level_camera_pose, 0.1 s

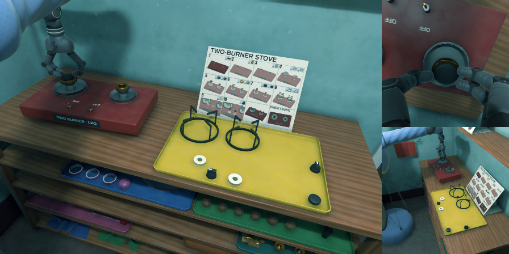R -509 536 1019, 0 100 0, -100 0 4, 46, tips 0 -36 159, 15 33 161, -15 33 161. Base. Camera 677, 3 61 79, 100 -5 0
R373634505500600500400500504046t500500500i500500500m500500500 B500500500

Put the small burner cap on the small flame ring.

R375631503500600500400500505048t500499500i500501500m500501500
